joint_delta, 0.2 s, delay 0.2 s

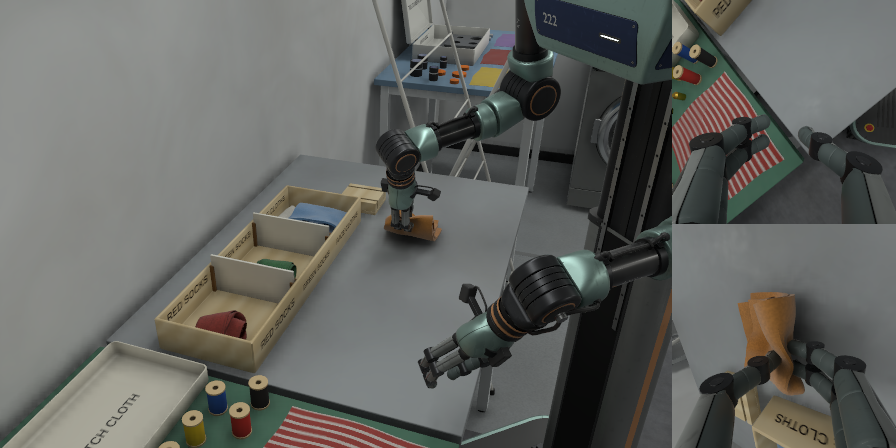R joints -20 5 100 -14 -99 -46, 228 -342 68, -30 -33 -89, 61 66 -45, 5, tips 0 -11 144, 12 11 146, -12 11 145. L joints -11 5 98 32 -68 -5, 431 169 106, 33 -42 -85, -94 -8 -33, 29, tips 0 24 145, 12 -22 147, -12 -23 147. Torso joints 940. Base. Camera 857 807 800, -32 -81 -50, -93 37 -1

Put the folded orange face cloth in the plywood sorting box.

R463548634565419503495t500510496i500494497m500493497 L500500500500500500501t500499500i500501500m500500500 B500500500
